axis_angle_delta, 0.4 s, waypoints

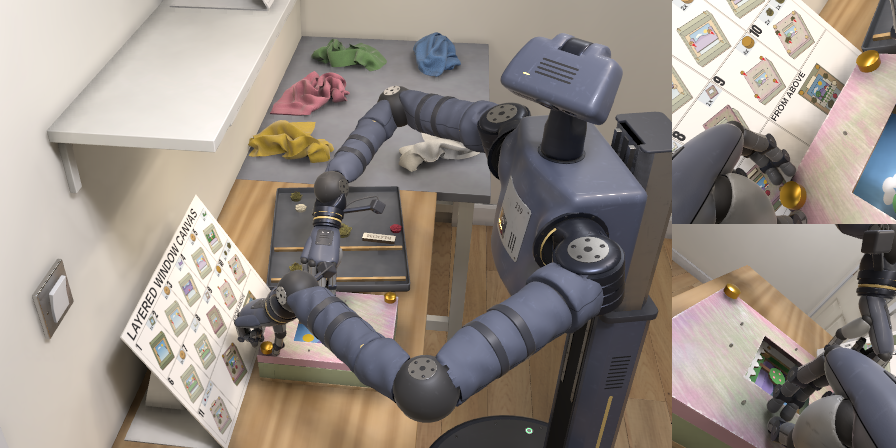R 453 -98 85, 8 25 -96, 24 93 26, 1, tips 15 40 123, 24 56 125, 6 56 126, -10 40 66, -21 39 60. L 585 34 87, 0 0 -100, -71 70 0, 32, tips 15 -23 125, 24 -70 125, 6 -70 125, -10 -40 64, -21 -39 59. Base. Camera 554 1149 1165, -8 -81 -59, -99 11 -2

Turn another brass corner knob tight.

right position: -0.2 -0.1 -1.4; rotation: -0.41 0.89 0.18 0.7; gripper: 2.1; thumb: 0.0 -2.0 0.3; index: 0.0 0.0 0.0; middle: 0.0 0.0 0.0; ring: 0.0 0.0 0.0; little: 0.0 0.0 0.0
left position: 0.1 0.0 -0.2; rotation: 0.00 0.00 1.00 35.9; gripper: 3.2; thumb: 0.0 0.0 0.0; index: 0.0 0.0 0.0; middle: 0.0 0.0 0.0; ring: 0.0 0.0 0.1; little: 0.0 0.0 0.0
base: 0.0 0.0 0.0
